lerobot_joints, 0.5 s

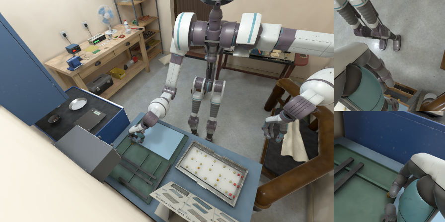R joints 20 11 -5 102 -26 -100 94, 644 -364 60, 31 1 -95, -1 -100 -2, 5, tips 24 40 133, 26 77 135, 9 54 93. L joints 67 88 -75 124 91 -76 -107, 417 461 204, 39 24 -89, 67 58 45, 25, tips 22 -36 153, 30 -81 154, 6 -81 155. Torso joints 564. Base. Camera 1038 142 992, -59 -33 -74, -38 92 -10
{"right_j1.pos": 19.9, "right_j2.pos": 11.3, "right_j3.pos": -5.4, "right_j4.pos": 102.5, "right_j5.pos": -25.7, "right_j6.pos": -99.6, "right_j7.pos": 93.8, "right_grip.pos": 4, "right_thumb_x.pos": 24.1, "right_thumb_y.pos": 39.8, "right_thumb_z.pos": 133.0, "right_index_x.pos": 26.4, "right_index_y.pos": 76.6, "right_index_z.pos": 135.1, "right_middle_x.pos": 8.9, "right_middle_y.pos": 53.9, "right_middle_z.pos": 92.9, "left_j1.pos": 67.3, "left_j2.pos": 87.9, "left_j3.pos": -75.4, "left_j4.pos": 123.8, "left_j5.pos": 90.9, "left_j6.pos": -76.3, "left_j7.pos": -107.0, "left_grip.pos": 21, "left_thumb_x.pos": 21.5, "left_thumb_y.pos": -35.6, "left_thumb_z.pos": 153.1, "left_index_x.pos": 29.5, "left_index_y.pos": -80.8, "left_index_z.pos": 154.5, "left_middle_x.pos": 6.2, "left_middle_y.pos": -80.7, "left_middle_z.pos": 154.9, "t1.pos": 564.4, "forward.pos": 0.0, "left.pos": 0.0, "turn_left.pos": 0.0}

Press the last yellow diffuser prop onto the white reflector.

{"right_j1.pos": 26.9, "right_j2.pos": 9.7, "right_j3.pos": -2.9, "right_j4.pos": 90.1, "right_j5.pos": -31.9, "right_j6.pos": -110.1, "right_j7.pos": 96.8, "right_grip.pos": 4, "right_thumb_x.pos": 24.1, "right_thumb_y.pos": 39.7, "right_thumb_z.pos": 132.9, "right_index_x.pos": 26.0, "right_index_y.pos": 76.5, "right_index_z.pos": 135.0, "right_middle_x.pos": 8.9, "right_middle_y.pos": 54.0, "right_middle_z.pos": 92.7, "left_j1.pos": 67.3, "left_j2.pos": 87.9, "left_j3.pos": -75.4, "left_j4.pos": 123.9, "left_j5.pos": 90.9, "left_j6.pos": -76.3, "left_j7.pos": -107.0, "left_grip.pos": 21, "left_thumb_x.pos": 21.5, "left_thumb_y.pos": -35.1, "left_thumb_z.pos": 153.1, "left_index_x.pos": 29.5, "left_index_y.pos": -80.9, "left_index_z.pos": 154.5, "left_middle_x.pos": 6.2, "left_middle_y.pos": -80.8, "left_middle_z.pos": 154.9, "t1.pos": 564.5, "forward.pos": 0.0, "left.pos": 0.0, "turn_left.pos": 0.0}
